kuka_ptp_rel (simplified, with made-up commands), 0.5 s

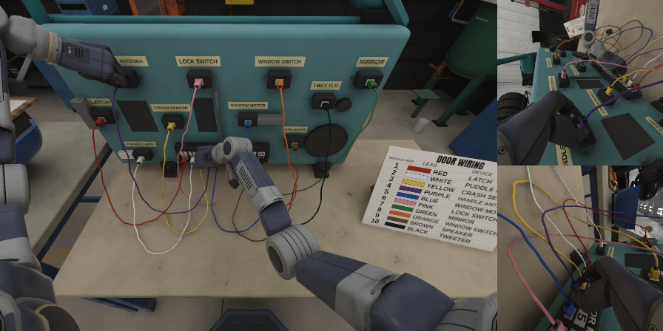R joints -31 50 8 46 22 -54 -97, 640 153 137, 65 4 -75, -16 98 -8, 2, tips 22 37 123, 15 61 125, 7 45 62, -10 43 56, -22 42 51. L joints 43 87 -33 45 85 -93 -106, 655 364 447, 66 2 -75, 2 100 5, 4, tips 17 -34 124, 16 -59 125, 7 -45 63, -10 -43 56, -22 -42 51. Torso joints 591. Base. Head 0 48. Camera 113 3 710, 67 0 -75, 0 -100 0

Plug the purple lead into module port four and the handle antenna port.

R: PTP_REL {A1 -3.61, A2 -6.45, A3 1.00, A4 6.91, A5 -5.93, A6 9.16, A7 10.80}
R: GRIP(0.0)
R: SET_thumb({thumb_x 0.4, thumb_y -10.1, thumb_z 5.5})
R: SET_index({index_x -2.3, index_y 8.9, index_z 6.7})
L: PTP_REL {A1 -0.03, A2 0.00, A3 -0.02, A4 -0.07, A5 -0.01, A6 0.03, A7 -0.04}
L: GRIP(0.0)
